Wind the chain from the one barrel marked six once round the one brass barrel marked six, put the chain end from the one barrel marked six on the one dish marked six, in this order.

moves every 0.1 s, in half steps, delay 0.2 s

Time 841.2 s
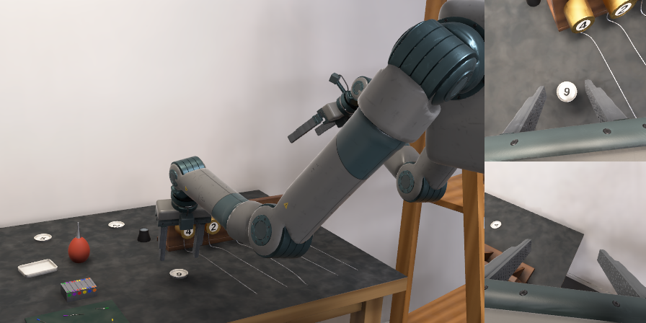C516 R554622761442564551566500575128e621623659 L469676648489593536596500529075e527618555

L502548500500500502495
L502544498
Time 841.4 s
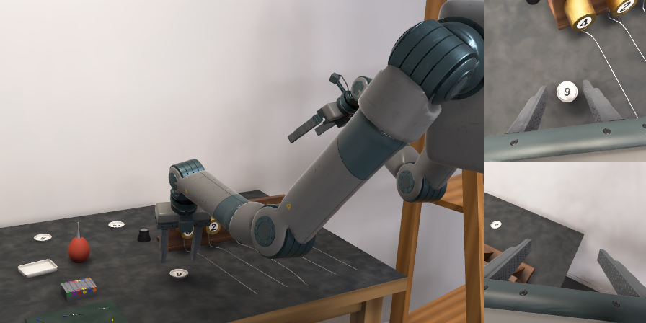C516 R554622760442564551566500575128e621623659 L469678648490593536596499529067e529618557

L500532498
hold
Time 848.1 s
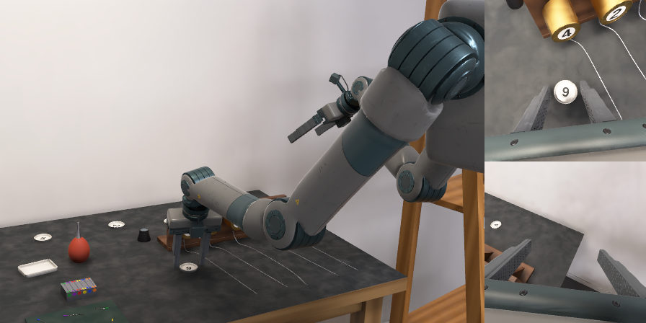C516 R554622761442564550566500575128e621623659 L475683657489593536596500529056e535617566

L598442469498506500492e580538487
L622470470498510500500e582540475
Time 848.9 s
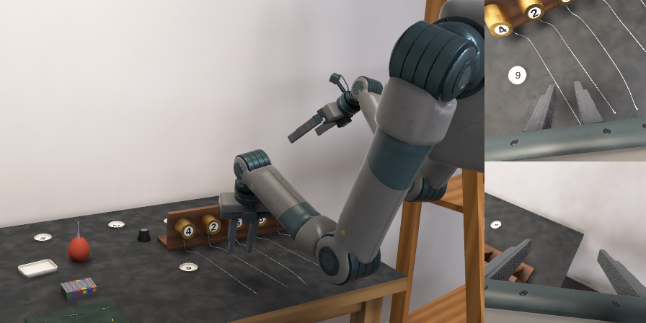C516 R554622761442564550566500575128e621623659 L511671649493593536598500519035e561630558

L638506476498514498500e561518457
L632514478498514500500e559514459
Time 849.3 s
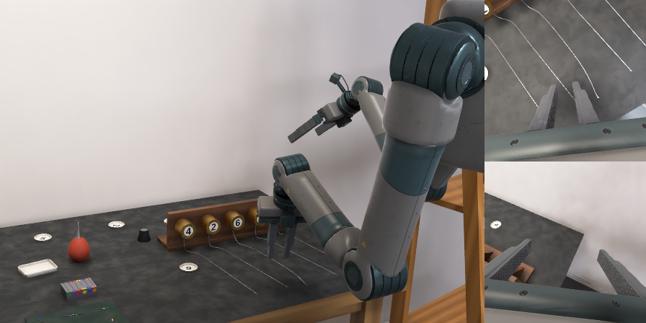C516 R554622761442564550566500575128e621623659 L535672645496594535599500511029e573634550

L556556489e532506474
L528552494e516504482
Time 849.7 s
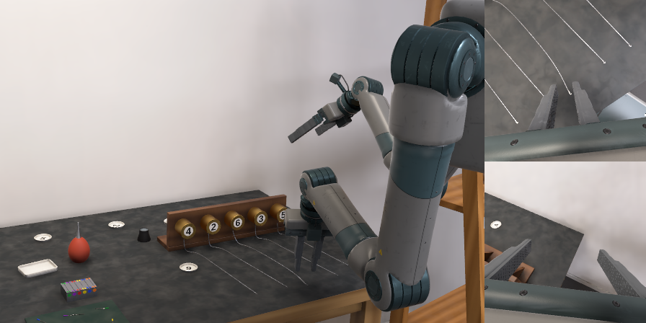C516 R554622761442564550566500575128e621623659 L550680643498594534600500507029e582636544

hold
hold
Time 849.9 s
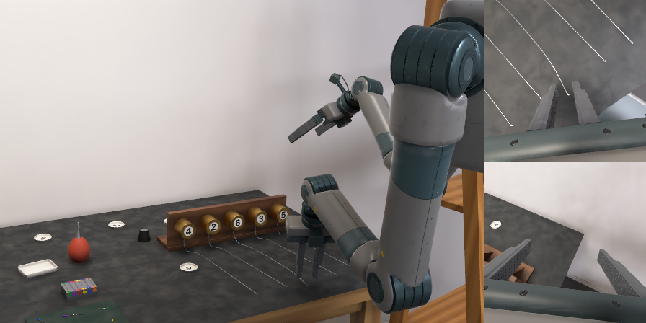C516 R554622761442564550566500575128e621623659 L550683643498594534600500507029e583636543

hold
hold
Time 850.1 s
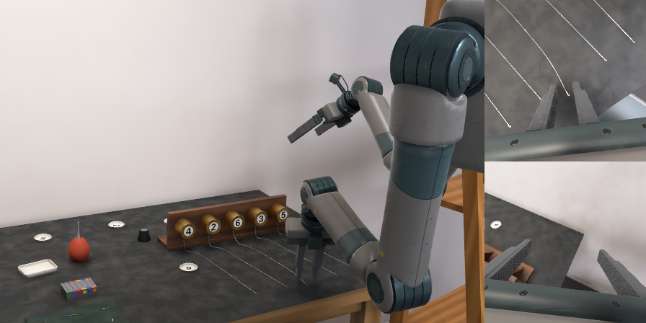C516 R554622761442564550566500575128e621623659 L550684643498594534600500507029e583636543

L502502498
L502506498
L502508498
L502510498
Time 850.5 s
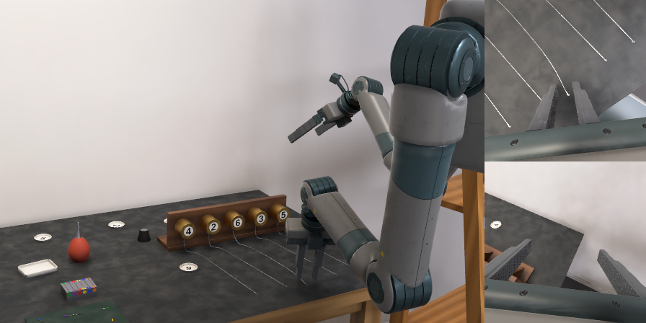C516 R554622761442564550566500575128e621623659 L550684643498594534600500507029e583636543

L502510498
L500510498
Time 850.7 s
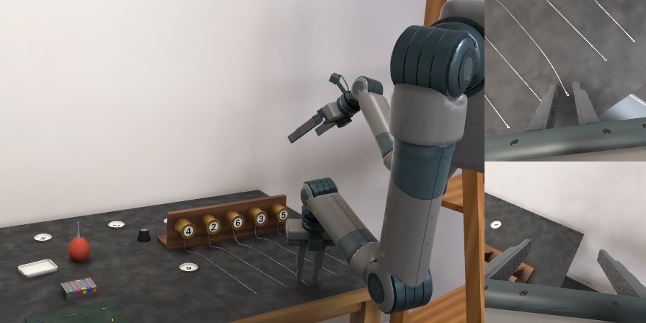C516 R554622761442564550566500575128e621623659 L550685643498594534600500507029e583636543

L500508498
L500508498
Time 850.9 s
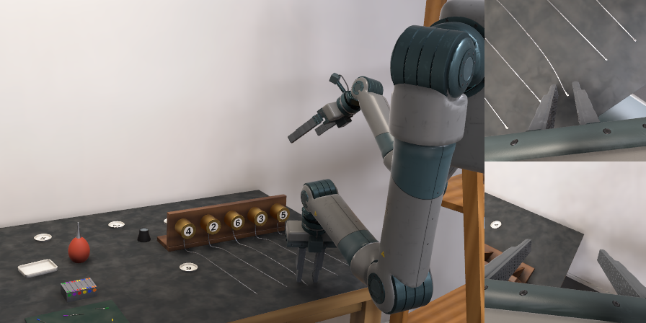C516 R554622761442564550566500575128e621623659 L551686643498594534600500507029e583636542

L500510498
L500510498e512498504
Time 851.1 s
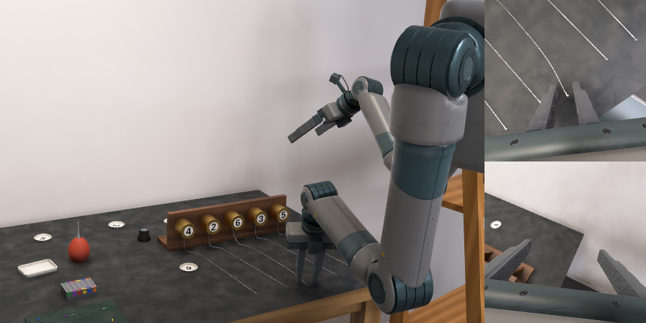C516 R554622761442564550566500575128e621623659 L551687643498594534600500507029e583636542

L500498498e498500502
hold
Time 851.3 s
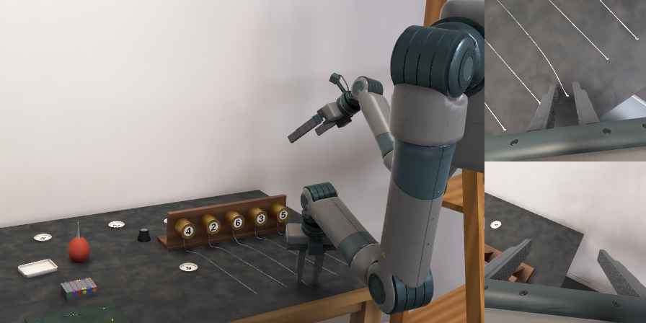C516 R554622761442564550566500575128e621623659 L551688643498594534600500507029e583636542

hold
hold
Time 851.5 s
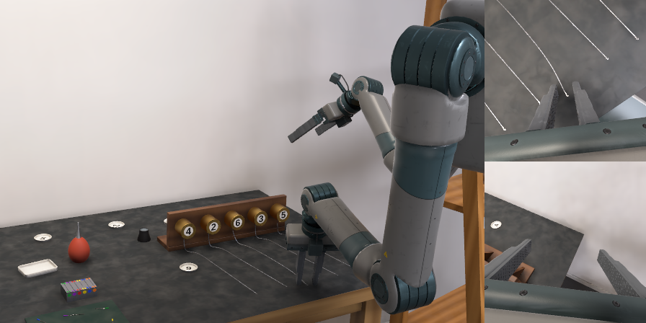C516 R554622760442564551566500575128e621623659 L551688643498594534600500507029e584636543

hold
hold
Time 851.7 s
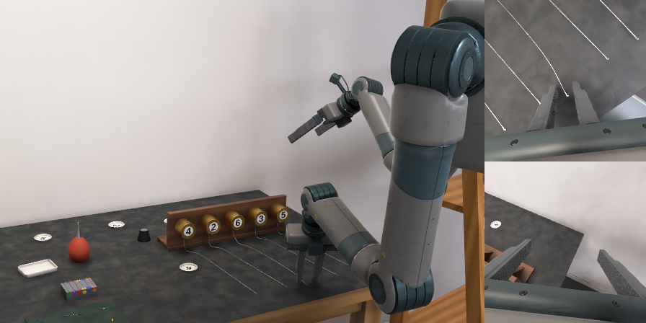C516 R554623761442564550566500575128e621623659 L551688643498594534600500507029e583636542

L500498498500500500471
hold
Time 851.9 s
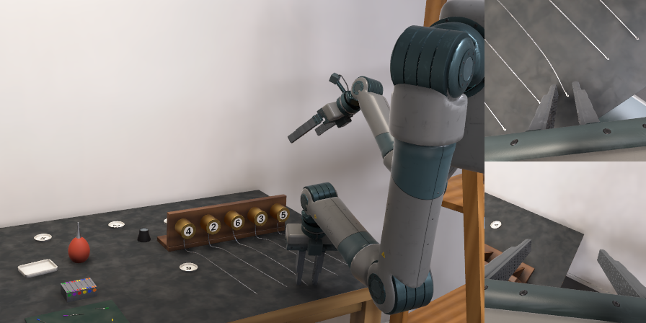C516 R554622761442564550566500575128e621623659 L551688643498594534600500507029e583636542

hold
hold
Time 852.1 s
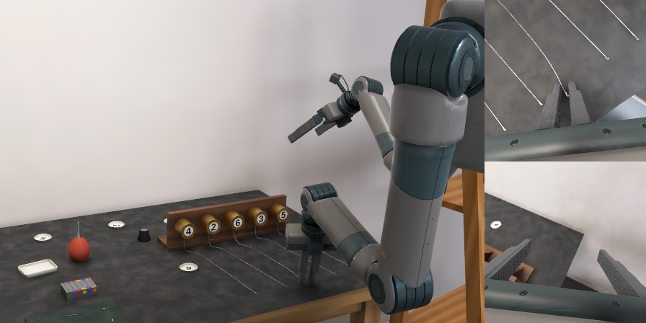C516 R554622761442564550566500575128e621623659 L551688644498594534600500507003e583636542

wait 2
L500486500
L498470504
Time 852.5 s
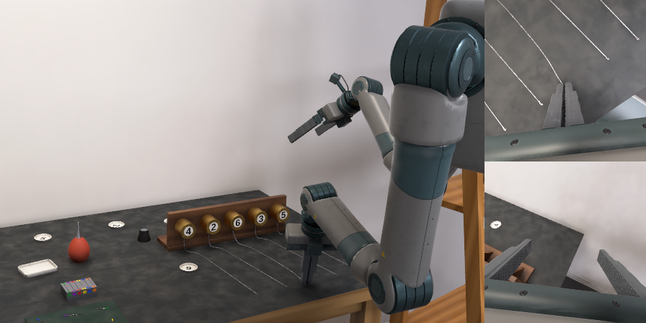C516 R554622761442564550566500575128e621623659 L550688644498594534600500507003e583636542

L492440516502504500500e480496524
L484416526504506500500e458492535
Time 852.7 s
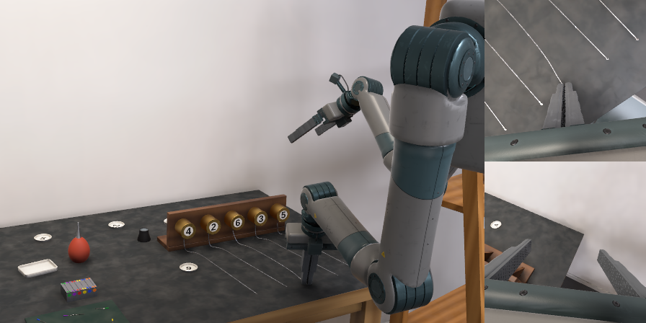C516 R554622761442564550566500575128e621623659 L550687644498594534600500507003e583636542

L475398542504510500500e429486549
L469390554504512500500e417478565
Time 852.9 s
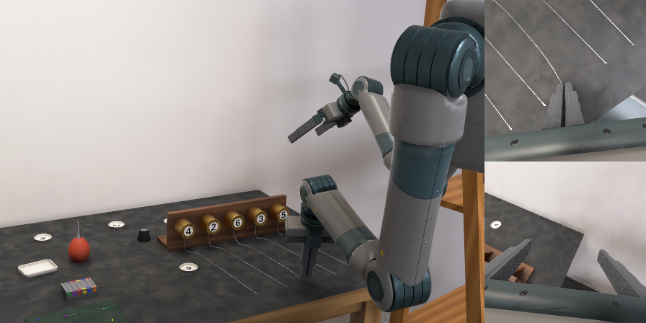C516 R554622761442564550566500575128e621623659 L550681645498594534600500506003e583636544

L467386562504512500500e405470575
L467384566504512500500e405462579
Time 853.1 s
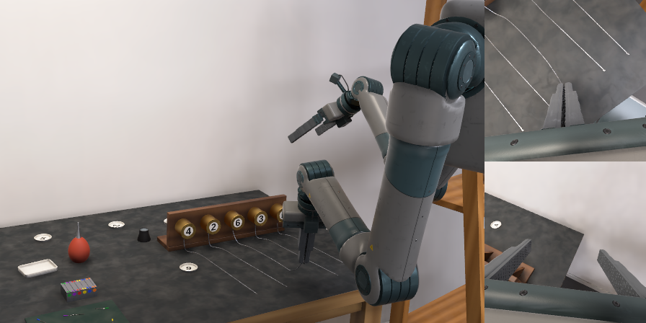C516 R554622761442564551566500575128e621623659 L547672649499593536600500503003e578635547

L465384566504514500500e403454579
L465384564504514498500e415448583
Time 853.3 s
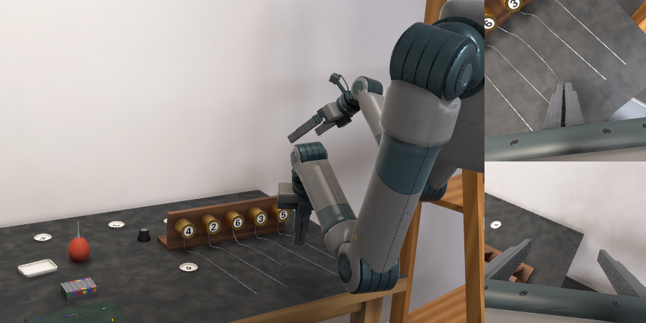C516 R554622761442564550566500575128e621623659 L544663655500593537600500499003e570633553

L465384564504510498500e431444587
L465384566504508498500e445438591
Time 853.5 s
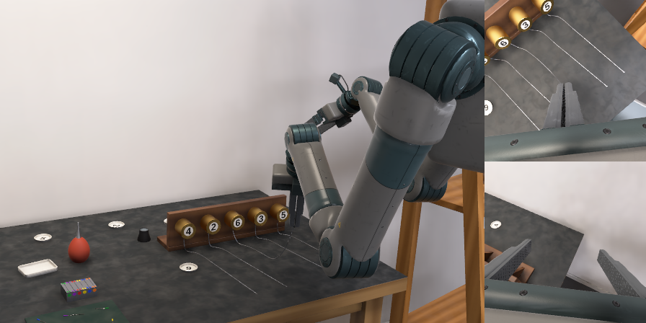C516 R554622761442564550566500575128e621623659 L541653661501593538600501495003e561629560

L465386566502504500500e453432593
L465386568e453424591
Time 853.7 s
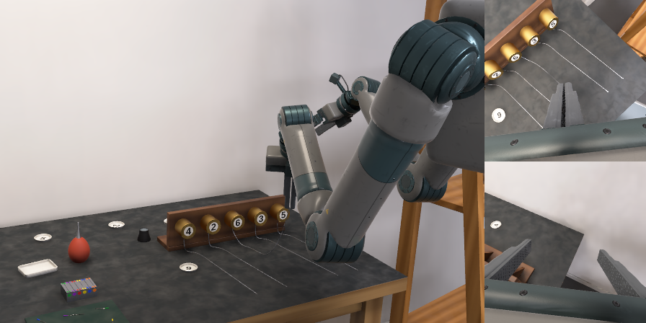C516 R554622761442564550566500575128e621623659 L538643667503592539600500492003e555625567

L465390568e447418585
L465396568e449414581
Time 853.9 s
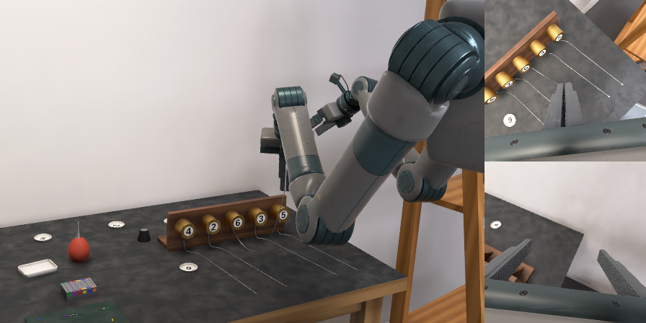C516 R554622761442564551566500575128e621623659 L535633673504592539600500491003e551619575

L465404566e457416575
L467412564e467418570
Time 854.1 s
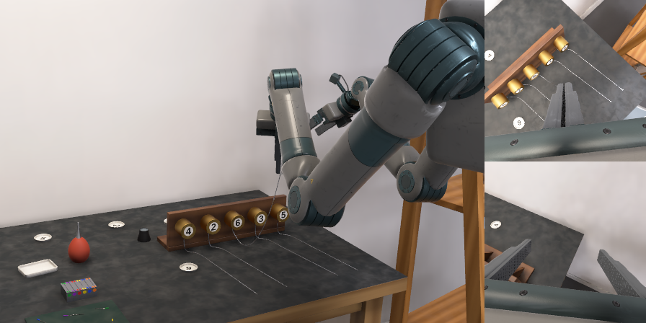C516 R554622761442564551566500575128e621623659 L532624679504592539600500491003e546612583

L467424562e471420562
L465434560
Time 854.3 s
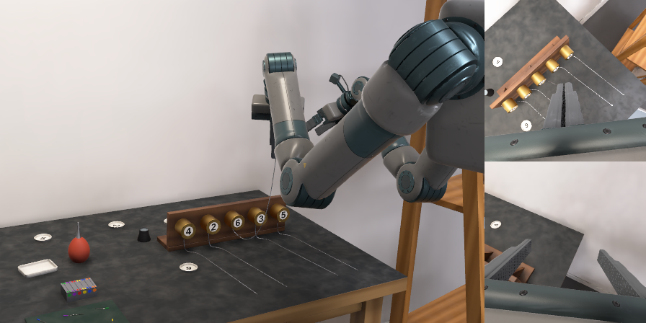C516 R554622761442564550566500575128e621623659 L529616685504592538600500491003e542605590

L463448556
L463460554
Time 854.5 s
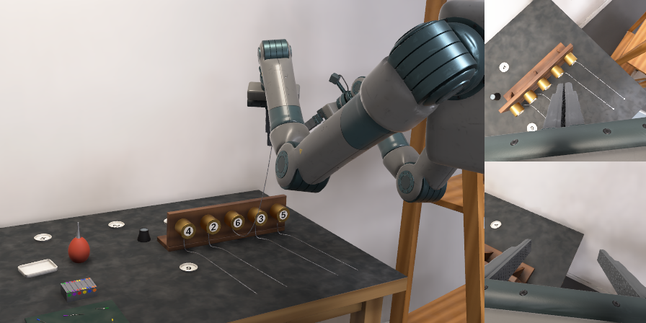C516 R554622761442564551566500575128e621623659 L526609691504592538600500491003e540598596

L461474550
L461482542
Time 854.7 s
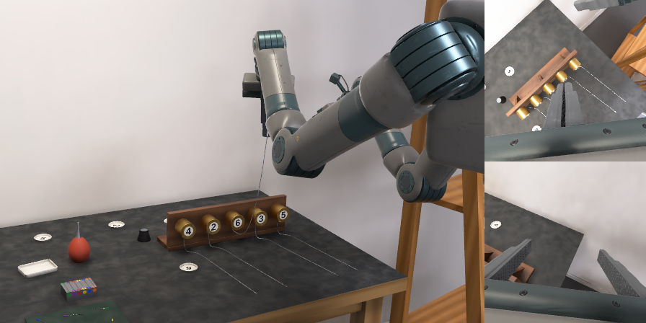C516 R554622761442564551566500575128e621623659 L522605696504592538600500491003e538591600

L462486532
L460486519
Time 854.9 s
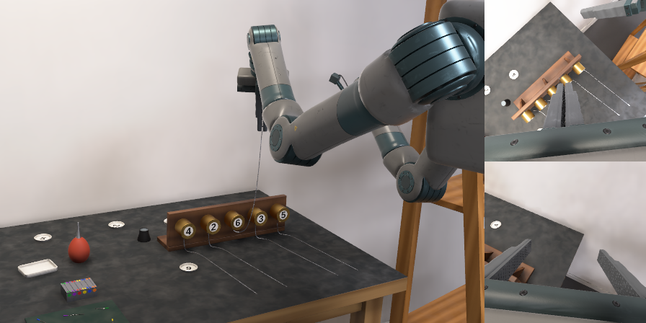C516 R554622761442564551566500575128e621623659 L519603701504592538600499491003e536585603

L454486505
L448486493
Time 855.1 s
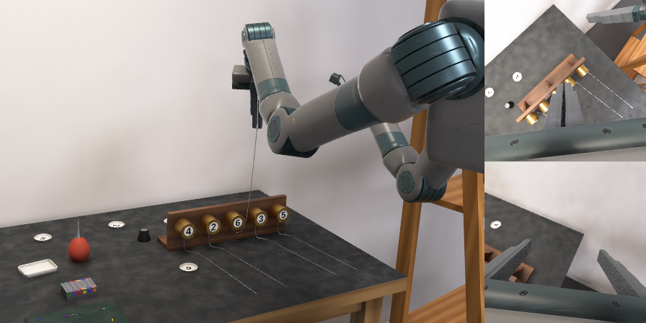C516 R554622761442564551566500575128e621623659 L515602704504592539600500491003e535581605

L440484479
L436484469
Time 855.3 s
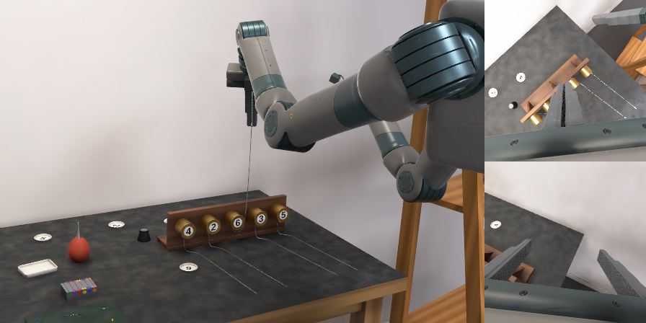C516 R554622761442564550566500575128e621623659 L511601704504592539600500491003e533579606

L427488459e450486475
L419492451
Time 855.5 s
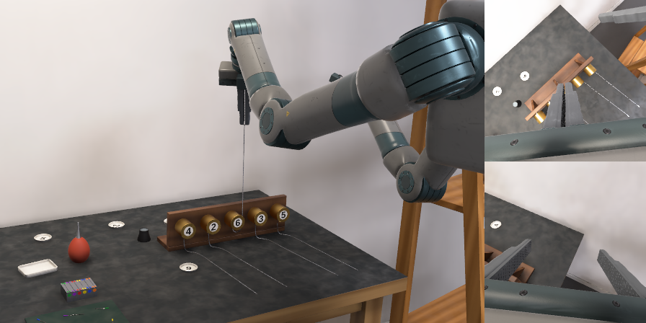C516 R554622761442564550566500575128e621623659 L506600703504592539600500491003e531577605

L409502445
L409514445
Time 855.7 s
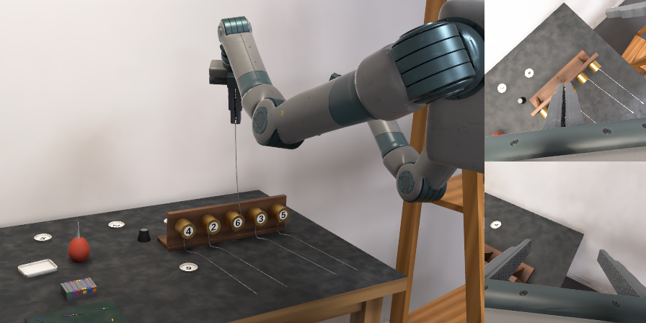C516 R554622761442564550566500575128e621623659 L500599700503592539600500491003e527576603

L415536447
L427554453
